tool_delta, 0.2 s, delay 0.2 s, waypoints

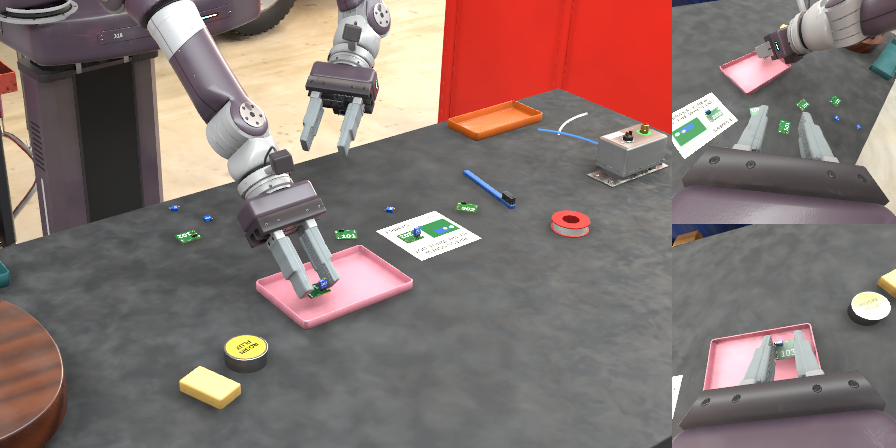R -13 688 1122, 47 64 -61, -80 2 -60, 29. L -4 615 1382, -25 54 -80, -96 -1 29, 44. Camera 1585, 1 48 88, 100 -2 0

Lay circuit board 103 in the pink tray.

R496503499500500500471 L500500501500500500500
